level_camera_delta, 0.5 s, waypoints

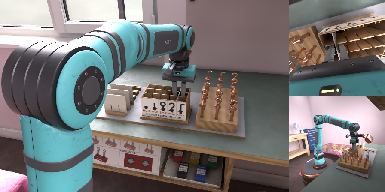R 96 513 818, 0 100 0, -95 0 30, 18. Base. Camera 613, -3 53 85, 100 6 0

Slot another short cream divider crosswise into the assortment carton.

R495470503500501500500 B500500500
